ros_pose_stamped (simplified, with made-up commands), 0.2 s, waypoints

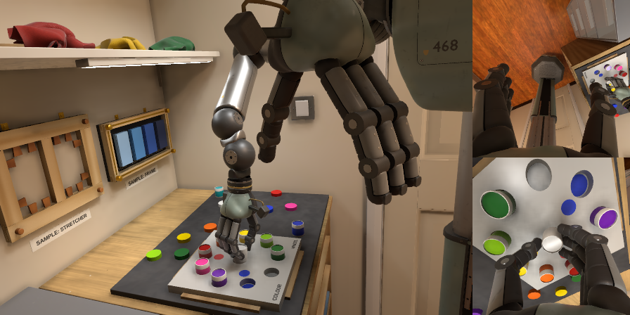R 316 -418 927, 12 3 -99, 99 10 12, 30, tips 0 -23 145, 23 19 146, 0 25 147, -23 19 146. L 486 -23 1264, 0 0 -100, 0 -100 0, 126, tips 0 76 145, 23 -74 147, 0 -74 147, -23 -74 147. Base. Camera 724 174 1357, -56 -79 -27, -80 60 -9
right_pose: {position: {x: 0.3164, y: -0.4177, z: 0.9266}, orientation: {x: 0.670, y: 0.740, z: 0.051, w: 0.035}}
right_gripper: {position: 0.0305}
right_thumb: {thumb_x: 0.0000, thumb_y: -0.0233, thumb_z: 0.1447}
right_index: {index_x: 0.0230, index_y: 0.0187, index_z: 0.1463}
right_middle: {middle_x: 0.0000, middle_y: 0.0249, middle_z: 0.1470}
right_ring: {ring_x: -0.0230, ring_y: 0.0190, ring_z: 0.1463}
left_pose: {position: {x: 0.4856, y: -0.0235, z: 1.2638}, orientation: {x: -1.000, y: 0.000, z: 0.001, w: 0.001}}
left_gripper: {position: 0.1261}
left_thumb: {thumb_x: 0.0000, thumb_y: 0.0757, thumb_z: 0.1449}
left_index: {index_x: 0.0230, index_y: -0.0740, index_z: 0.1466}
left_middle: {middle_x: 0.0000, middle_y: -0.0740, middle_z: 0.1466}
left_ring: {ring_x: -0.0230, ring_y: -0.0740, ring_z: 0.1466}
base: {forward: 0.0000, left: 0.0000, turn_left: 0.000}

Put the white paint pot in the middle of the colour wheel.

right_pose: {position: {x: 0.3208, y: -0.4181, z: 0.9194}, orientation: {x: 0.671, y: 0.741, z: 0.014, w: 0.009}}
right_gripper: {position: 0.0156}
right_thumb: {thumb_x: 0.0000, thumb_y: -0.0223, thumb_z: 0.1446}
right_index: {index_x: 0.0230, index_y: 0.0200, index_z: 0.1463}
right_middle: {middle_x: 0.0000, middle_y: 0.0218, middle_z: 0.1460}
right_ring: {ring_x: -0.0230, ring_y: 0.0200, ring_z: 0.1463}
left_pose: {position: {x: 0.4856, y: -0.0236, z: 1.2637}, orientation: {x: -1.000, y: 0.000, z: 0.000, w: 0.001}}
